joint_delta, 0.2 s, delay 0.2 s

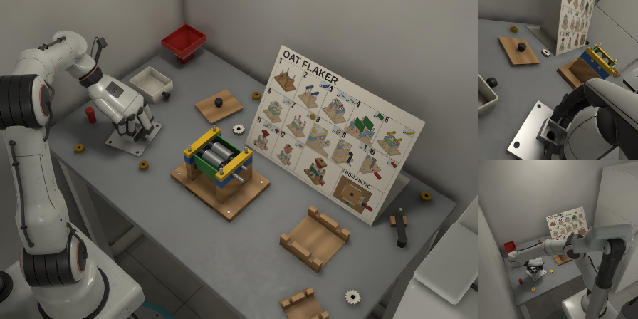R joints -46 19 104 -61 95 103, 481 253 880, 0 0 -100, 29 -96 0, 34, tips 21 38 176, 34 93 178, 9 93 177, -14 58 83, -30 58 75. Torso joints 418. Base. Camera -110 -724 2101, 45 43 -78, 67 -74 -2

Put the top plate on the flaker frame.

R506457501479527437485t503528492i498485496m499487495r500502496l500501497 B500500500
